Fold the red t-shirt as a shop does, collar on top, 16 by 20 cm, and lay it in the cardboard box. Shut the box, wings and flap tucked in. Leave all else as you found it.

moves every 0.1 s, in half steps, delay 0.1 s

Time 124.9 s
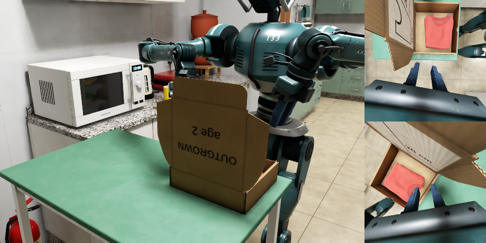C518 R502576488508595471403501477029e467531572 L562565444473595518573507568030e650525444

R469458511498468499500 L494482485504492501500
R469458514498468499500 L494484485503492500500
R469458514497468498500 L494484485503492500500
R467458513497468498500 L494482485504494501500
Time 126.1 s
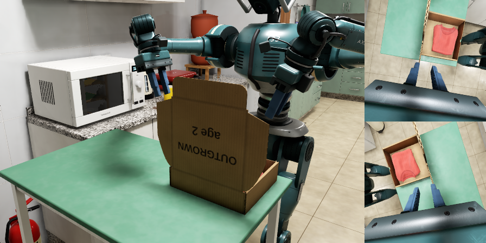C518 R484556487528593477435501424029e468526570 L554556433471593522561501579030e640521441

R487492485e506488482 L486494489
R496496495500498500500
L500500500
hold
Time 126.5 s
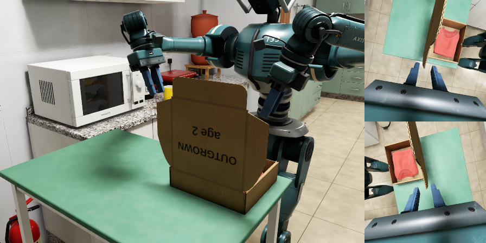C518 R481554484530593478440500420029e469525568 L552555431471593522560500580030e638520441

R502502501500502500503
R509506512502508501500
R517512523502518501500
R524514528502522501500
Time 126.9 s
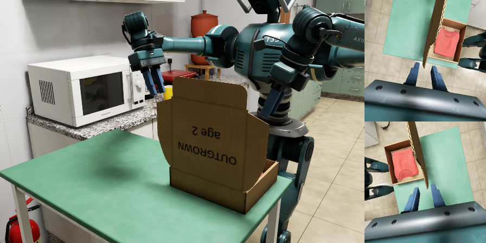C518 R483556486528593476435500424032e468526571 L552555431471593522560500580030e638520441

R524514528504522501500
R524516528504522501500
R523518526504522501504
R527526511503526500500
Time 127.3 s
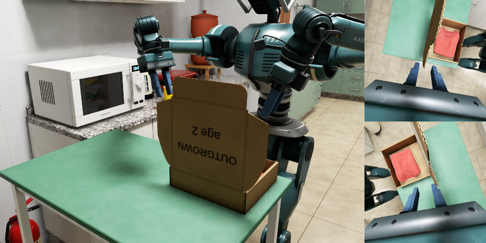C518 R489559492523594475423502436036e466527578 L552555431471593522560500580030e638520441

R529536495502530501500
R531542486503530502500
R532542484503532502500
R533542487502532501500e504506485
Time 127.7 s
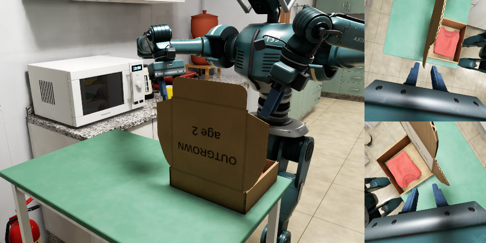C518 R495568490515595472410502456036e466529576 L552555431471593522560500580030e638520441

R533540487502532501500e506504479
R531540486503532502500e507504475
R531540486503532502500
R533542487502532501500
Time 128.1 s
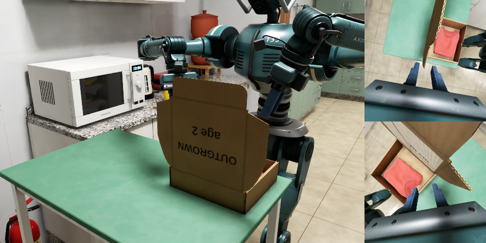C518 R502577487507596471402501479036e468531571 L552555431471593522560500580030e638520441

R531542489502532501500
R531542489502532501500
R530542488502532501500
R521544483502532501500
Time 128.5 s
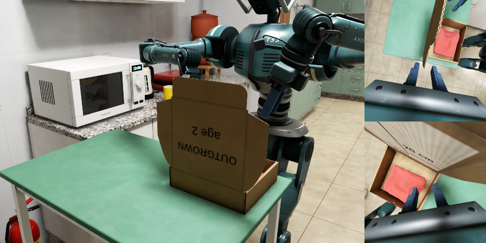C518 R508585485500596472400500500036e471534564 L552555431471593522560500580030e638520441

R511548479500532500500
R507552478497530500500
R506552479497530500500
R504550478497532500500e520520470
